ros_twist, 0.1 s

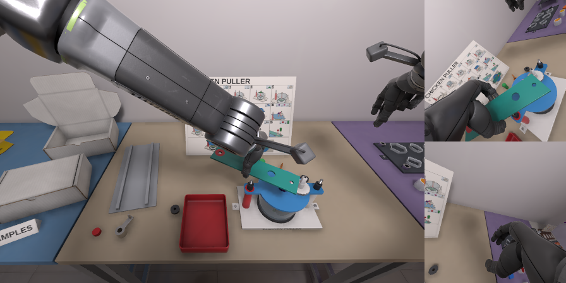R 517 -395 284, 4 -3 -100, 86 -50 5, 40, tips 15 20 124, 24 74 126, 6 74 125, -10 40 66, -21 39 59. L 401 -66 197, 5 -1 -100, -92 40 -5, 50, tips 15 -15 124, 24 -80 125, 6 -80 125, -10 -43 56, -22 -42 51. Base. Camera 86 5 546, 75 6 -66, 8 -100 0

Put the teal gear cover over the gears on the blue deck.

right_twist: {linear: {x: 0.000, y: 0.000, z: 0.000}, angular: {x: 0.00, y: 0.00, z: 0.00}}
right_gripper: {position: 0.040}
right_thumb: {thumb_x: 0.000, thumb_y: 0.000, thumb_z: 0.000}
right_index: {index_x: 0.000, index_y: 0.000, index_z: 0.000}
right_middle: {middle_x: 0.000, middle_y: 0.000, middle_z: 0.000}
right_ring: {ring_x: 0.000, ring_y: 0.000, ring_z: 0.000}
right_little: {little_x: 0.000, little_y: 0.000, little_z: 0.000}
left_twist: {linear: {x: -0.006, y: -0.193, z: 0.002}, angular: {x: -0.03, y: 0.01, z: 1.01}}
left_gripper: {position: 0.035}
left_thumb: {thumb_x: 0.000, thumb_y: 0.000, thumb_z: 0.000}
left_index: {index_x: 0.000, index_y: 0.000, index_z: 0.000}
left_middle: {middle_x: 0.000, middle_y: 0.000, middle_z: 0.000}
left_ring: {ring_x: 0.000, ring_y: 0.000, ring_z: 0.000}
left_little: {little_x: 0.000, little_y: 0.000, little_z: 0.000}
cmd_vel: {linear: {x: 0.000, y: 0.000}, angular: {z: 0.00}}
